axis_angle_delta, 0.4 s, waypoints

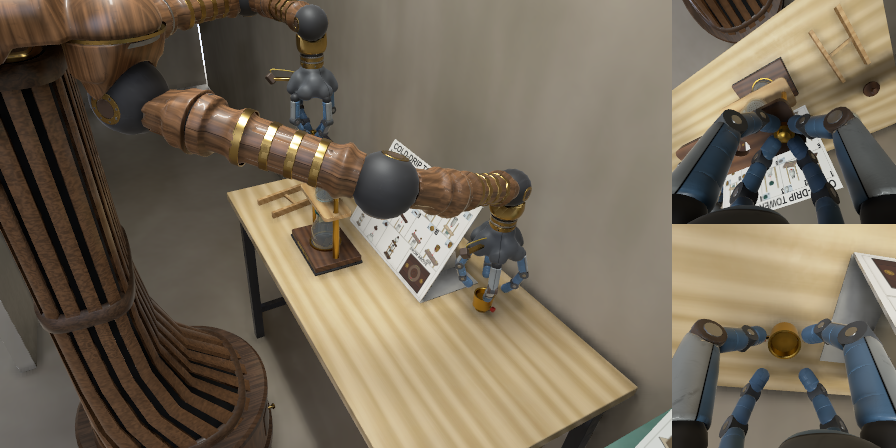R 806 -409 809, 0 0 -100, 59 81 1, 68, tips 0 -44 179, 44 0 179, 0 43 179, -43 0 179. L 525 60 1073, 0 0 -100, -30 95 0, 21, tips 0 21 177, 20 0 177, -1 -19 177, -20 0 177. Base. Camera 91 -1104 1642, 32 75 -58, 92 -39 0

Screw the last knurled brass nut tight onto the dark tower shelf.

right position: 0.0 0.0 0.1; rotation: -0.60 -0.72 -0.35 0.1; gripper: 6.8; thumb: 0.0 0.0 0.0; index: 0.0 0.0 0.0; middle: 0.0 0.0 0.0; ring: 0.0 0.0 0.0
left position: -0.1 0.0 0.0; rotation: 0.00 0.00 -1.00 42.8; gripper: 0.5; thumb: 0.0 -0.6 -0.3; index: -1.2 0.0 -0.7; middle: 0.2 1.1 -0.6; ring: 1.0 0.0 -0.6
base: 0.0 0.0 0.0
